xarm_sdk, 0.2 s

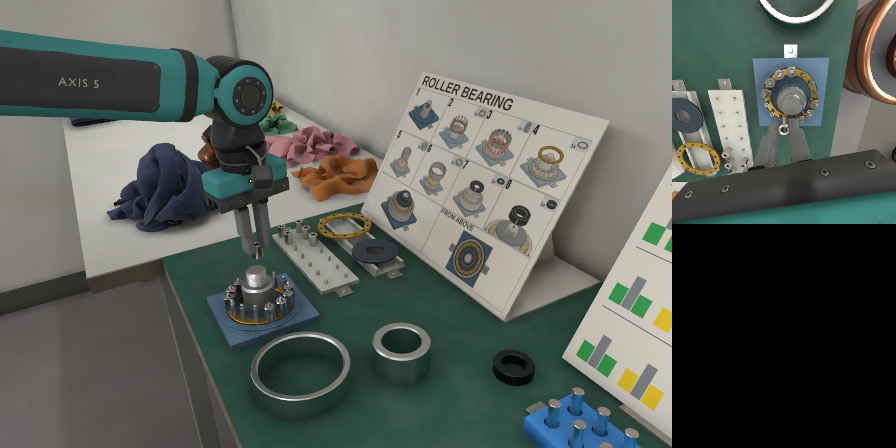R 663 -138 107, 1 0 -100, -97 23 -1, 15. Camera 194 -679 486, 69 57 -45, 61 -79 -6
arm.set_servo_cartesian([663.0, -137.6, 106.9, -179.6, 0.0, -103.4])
arm.set_gripper_position(114)

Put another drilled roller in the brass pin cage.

arm.set_servo_cartesian([605.7, -141.4, 97.0, -180.0, -0.1, -103.5])
arm.set_gripper_position(67)
